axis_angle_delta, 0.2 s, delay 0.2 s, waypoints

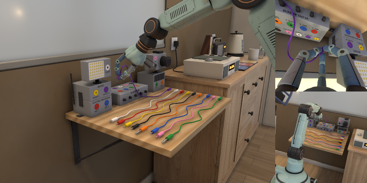R 666 27 142, 62 13 -78, 9 97 23, 10, tips 0 -6 148, 14 8 147, -12 12 147. Base. Camera 17 776 348, 58 -77 -28, -80 -60 0

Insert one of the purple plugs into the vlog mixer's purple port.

position: 3.8 -3.4 0.0; rotation: -0.80 -0.34 0.50 25.4; gripper: 0.0; thumb: 0.0 1.3 -0.6; index: 0.0 0.0 0.0; middle: 1.0 -1.4 -0.7
base: 0.0 0.0 0.0
